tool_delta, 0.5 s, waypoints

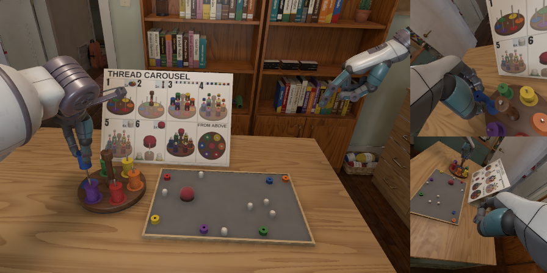R 400 279 664, 0 100 0, -95 0 30, 0, tips 44 96 117, 40 136 150, 8 50 80. L -309 404 594, 0 100 0, 65 0 -76, 23, tips 21 -35 153, 34 -79 154, 9 -79 155. Camera 530, 1 50 86, 100 -3 0

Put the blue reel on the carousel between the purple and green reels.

R500500500t500500500i500500500m500499500 L500500543500500500485t500493498i499503499m500505498
